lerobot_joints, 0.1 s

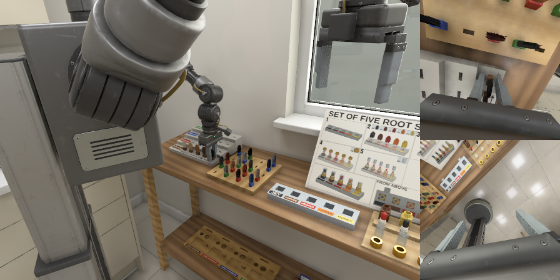R joints -30 140 50 117 -74 40 157, 430 -324 471, 0 0 -100, 0 -100 0, 110. L joints 79 45 -117 105 -58 -16 -96, 433 330 33, 0 0 -100, -89 -45 0, 25. Torso joints 826. Base. Camera 54 -639 584, 33 85 -41, 92 -38 -6
{"right_j1.pos": -29.5, "right_j2.pos": 140.0, "right_j3.pos": 50.2, "right_j4.pos": 117.4, "right_j5.pos": -74.4, "right_j6.pos": 40.1, "right_j7.pos": 156.9, "right_grip.pos": 100, "left_j1.pos": 79.1, "left_j2.pos": 45.2, "left_j3.pos": -117.1, "left_j4.pos": 105.3, "left_j5.pos": -57.8, "left_j6.pos": -16.0, "left_j7.pos": -95.8, "left_grip.pos": 22, "t1.pos": 825.7, "forward.pos": 0.0, "left.pos": 0.0, "turn_left.pos": 0.0}

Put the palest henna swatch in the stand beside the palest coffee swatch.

{"right_j1.pos": -29.5, "right_j2.pos": 139.9, "right_j3.pos": 50.2, "right_j4.pos": 117.5, "right_j5.pos": -74.4, "right_j6.pos": 40.1, "right_j7.pos": 156.9, "right_grip.pos": 100, "left_j1.pos": 81.2, "left_j2.pos": 46.0, "left_j3.pos": -116.5, "left_j4.pos": 107.7, "left_j5.pos": -59.9, "left_j6.pos": -15.3, "left_j7.pos": -94.1, "left_grip.pos": 22, "t1.pos": 825.8, "forward.pos": 0.0, "left.pos": 0.0, "turn_left.pos": 0.0}
